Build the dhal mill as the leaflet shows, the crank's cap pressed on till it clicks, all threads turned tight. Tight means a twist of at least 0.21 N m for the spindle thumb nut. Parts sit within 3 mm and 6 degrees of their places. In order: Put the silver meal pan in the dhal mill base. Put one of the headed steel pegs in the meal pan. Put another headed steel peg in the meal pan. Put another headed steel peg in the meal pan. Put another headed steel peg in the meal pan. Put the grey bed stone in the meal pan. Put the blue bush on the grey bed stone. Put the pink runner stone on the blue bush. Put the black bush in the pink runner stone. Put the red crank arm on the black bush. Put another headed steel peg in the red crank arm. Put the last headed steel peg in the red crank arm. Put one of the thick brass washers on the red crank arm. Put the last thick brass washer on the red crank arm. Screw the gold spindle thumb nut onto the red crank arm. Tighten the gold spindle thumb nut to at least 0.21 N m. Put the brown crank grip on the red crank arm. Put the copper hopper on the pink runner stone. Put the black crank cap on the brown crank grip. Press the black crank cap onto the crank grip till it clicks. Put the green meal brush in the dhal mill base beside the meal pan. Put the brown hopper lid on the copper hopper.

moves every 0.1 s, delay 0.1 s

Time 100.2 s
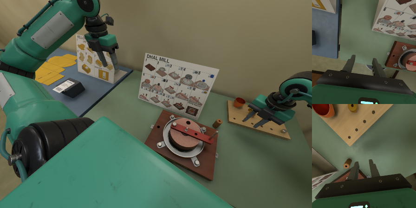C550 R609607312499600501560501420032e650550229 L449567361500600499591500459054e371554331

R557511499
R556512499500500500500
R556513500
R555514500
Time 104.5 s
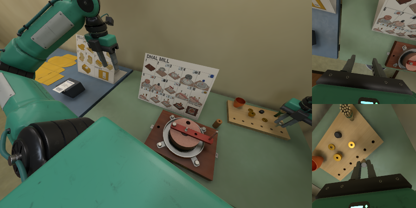C550 R649615317501600501555501417019e652555223 L449567361500600499591500459054e371554331

R446483502500504501500
R445484500500504500500
R445485499500504500500
R445486497500504500500
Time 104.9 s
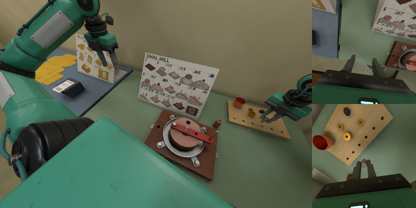C550 R623607318500600501550501413019e650550229 L449567361500600499591500459054e371553331

R444487496500505501500
R445489494500505501500e493492519
R444490492500504501500e492490520
R445491490500504500500
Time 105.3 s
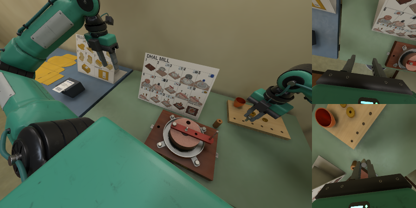C550 R600603316500600501544501410019e647546236 L449567361500600499591500459054e371554331

R444492489500504500500
R445493488500504501500
R445494486500505501500
R446495484500505501500e484492527
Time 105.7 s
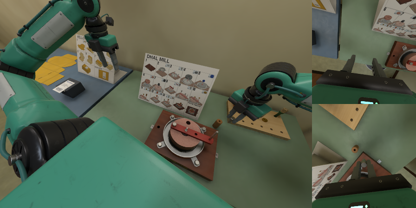C550 R580600313500600501539501408019e644544244 L449567361500600499591500459054e371554331

R446496482500504500500e482489528
R446497481500504500500
R448498480500504500500
R456499482500504501500
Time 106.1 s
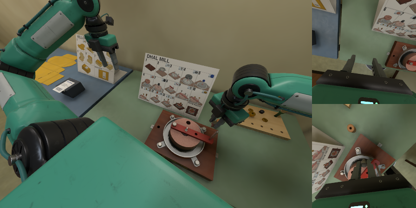C550 R557599306500600501533500406019e636540256 L449567361500600499591500459054e371554331

R466500485500503501500
R481500491
hold
hold
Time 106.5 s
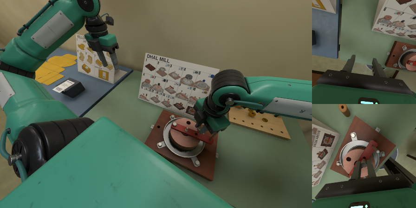C550 R543599300500600500529500404019e629538265 L449567361500600499591500459054e371553331

hold
hold
hold
R501499498
hold
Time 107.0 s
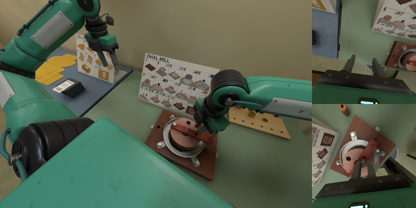C550 R543599300500600500529500404019e629538265 L449567361500600499591500459054e371553331

hold
hold
R500506498
R500511498
R500512498
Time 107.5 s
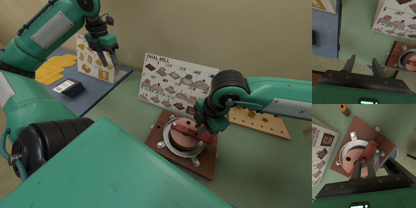C550 R543600300500600500529500404019e629539265 L449567361500600499591500459054e371554331

R500510499
R500510498
R500510498
R500511499
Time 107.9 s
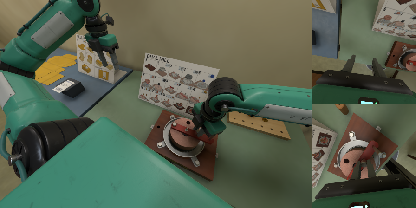C550 R543605300500600500529500404019e629542266 L449567361500600499591500459054e371553331

R500510499e499503502
R500506499
hold
R500500498
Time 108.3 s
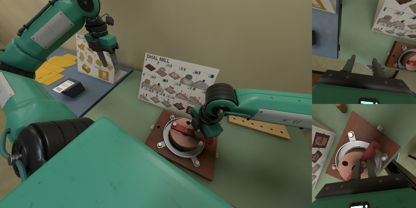C550 R543609300500600500529500404019e629543266 L449567361500600499591500459054e371554331

hold
hold
hold
R500499499500500500519
hold
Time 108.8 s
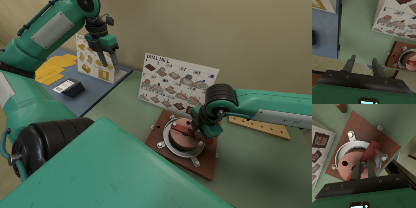C550 R543609300499600500529500404033e629543266 L449567361500600499591500459054e371554331

hold
hold
R501493498
R501481498
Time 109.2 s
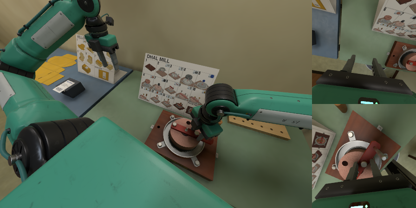C550 R543608300500600500529500404038e629543266 L449567361500600499591500459054e371554331

R509476506501499500500
R523482520500497500500
R536491531500496500500
R543498534500496500500
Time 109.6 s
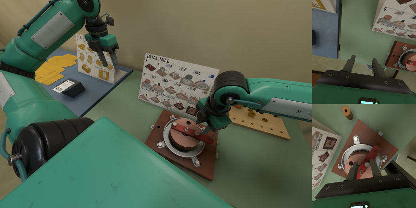C550 R549601305499600500532500405038e631540263 L449567361500600499591500459054e371554331

R545501534500496500500
R546502533500495500500e509507489
R547504531501495500500e508504489
R548506529501495499500e507507491
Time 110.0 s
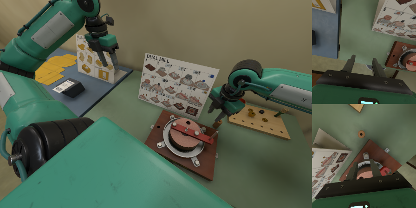C550 R570602321499600500539501408038e637544256 L449567361500600499591500459054e371554331

R549507528501495499500e506509493
R549508526500495500500
R551508524500496500500
R551509523501496500500
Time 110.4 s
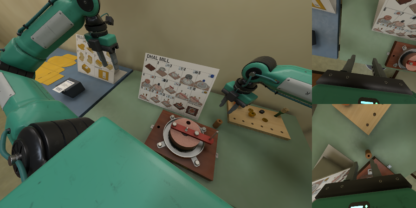C550 R587605332499600500544501410038e639546254 L449567361500600499591500459054e371554331

R551509521501495499500
R553509519501495499500
R553509517501495500500
R554509515501495500500
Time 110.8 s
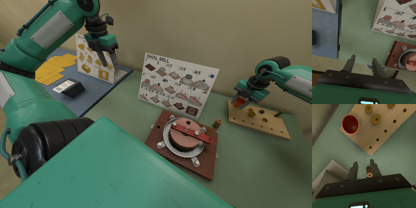C550 R609609341499600501550501413038e640550252 L449567361500600499591500459054e371554331

R554509514500495499500
R554509512500496499500
R553513510501496500500
R551519508501496500500
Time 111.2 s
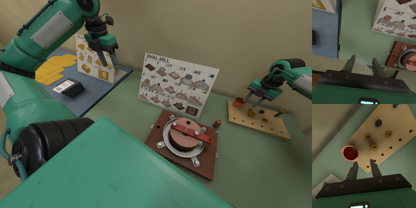C550 R634614348499600501556501417038e639555254 L449567361500600499591500459054e371554331

R542525506501496499500
R527528504
R514522502500499499500
R505511500
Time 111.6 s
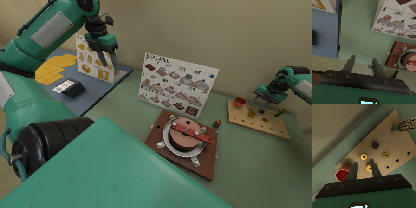C550 R647624350499600501559501419038e638560256 L449567361500600499591500459054e371554331

hold
hold
hold
R500507499
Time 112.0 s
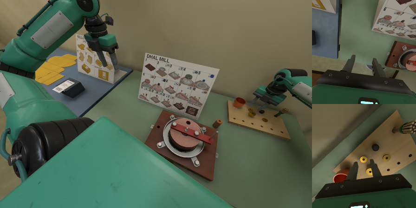C550 R647625350500600501559501420038e637561257 L449567361500600499591500459054e371554331

R501514499
R500518499
R500515499
R500508499
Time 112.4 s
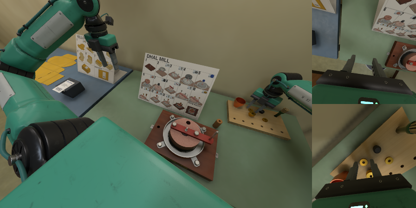C550 R648632350500600501559501420038e637564257 L449567361500600499591500459054e371554331

R500502499
hold
hold
R500499498501500500462
hold
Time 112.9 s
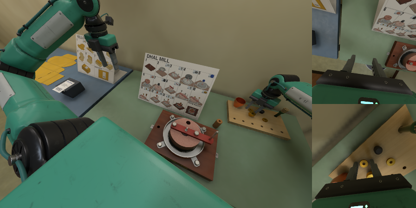C550 R648633350500600501559501420038e637565257 L449567361500600499591500459054e371554331

hold
hold
R500497499
R498487498
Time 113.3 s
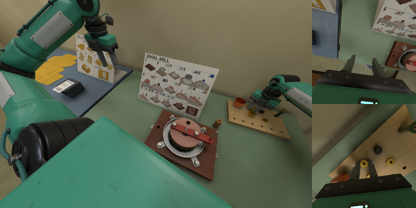C550 R648633350500600502559501420024e637565257 L449567361500600499591500459054e371554331

R495474496e502485500
R484463491500502500500
R470460486500503500500
R459468482499504500500
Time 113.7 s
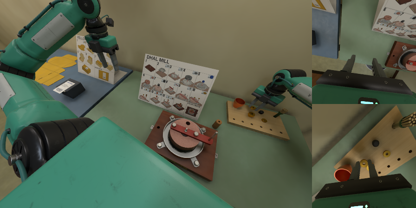C550 R641621347500600502558501418024e640558253 L449568361500600499591500459054e370554331

R452477480499504501500
R448485479500504501500
R448488478500504501500
R447488478500505501500e501491497
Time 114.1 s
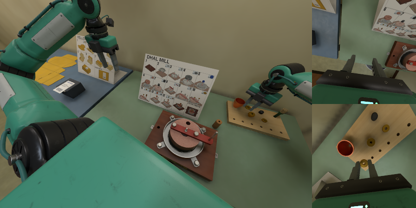C550 R623614340500600502553501415024e642555248 L449568361500600499591500459054e371554331

R446488477499505500500
R446489477499505500500
R446488478500505501500
R446489478500505501500
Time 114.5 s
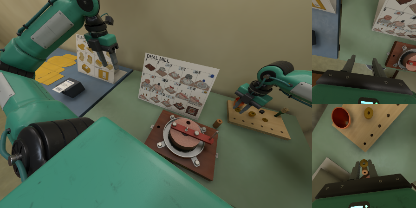C550 R601608331500600501547501412024e643550247 L449567361500600499591500459054e371554331

R447488478500504501500
R446488478500504500500e491490514
R447489478500504500500e489489516
R447490478500505501500e487489518
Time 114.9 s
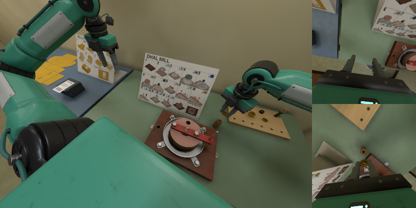C550 R579604322500600501542501409024e640547251 L449567361500600499591500459054e371554331

R446491478500505501500
R446492478499504501500
R446494478499504500500
R446494478500505500500
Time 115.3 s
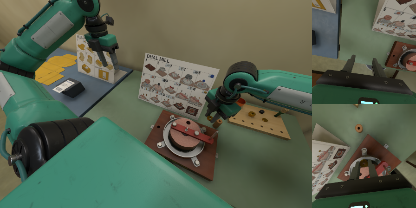C550 R554601313500600500535500406024e632541262 L449567361500600499591500459054e371554331

R448496478500505501500
R455497481500504501500
R465498485500503501500
R480499491
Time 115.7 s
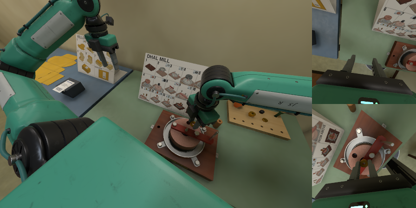C550 R537600306500600500530500404024e624539270 L449567361500600499591500459054e371554331

hold
hold
hold
R500505499e499500501
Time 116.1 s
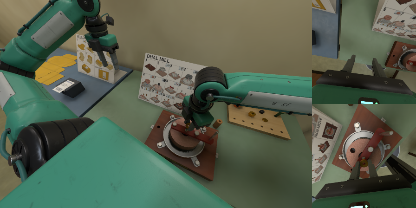C550 R533600304499600500529500404024e621539273 L449567361500600499591500459054e371553331

R500511499
R500511499
R500509499
R500509499
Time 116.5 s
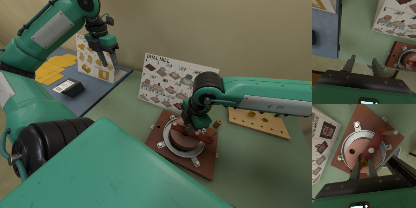C550 R533604304499600500529500404024e621540274 L449567361500600499591500459054e371554331

R500510498
R500510499
R500509499
R500506499
